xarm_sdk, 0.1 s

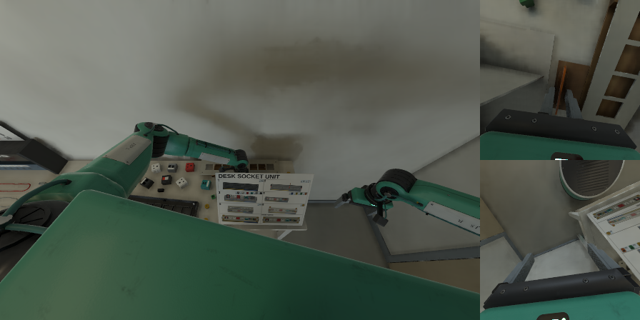R 428 -363 233, -1 0 -100, 0 100 0, 110. L 529 119 37, -6 -1 -100, 97 24 -6, 22. Base. Head 14 55. Camera 126 16 857, 55 14 -82, 24 -97 0
right.set_servo_cartesian([428.1, -363.3, 232.8, 179.9, -0.4, -179.9])
right.set_gripper_position(850)
left.set_servo_cartesian([529.0, 119.0, 36.6, -176.7, 0.0, 103.8])
left.set_gripper_position(171)
base.move(0.0, 0.0, 0.0)
head.move(14.1, 55.1)

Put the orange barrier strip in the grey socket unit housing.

right.set_servo_cartesian([428.0, -363.2, 232.8, 180.0, -0.4, -179.9])
left.set_servo_cartesian([529.4, 119.2, 32.5, -176.8, 0.0, 103.8])
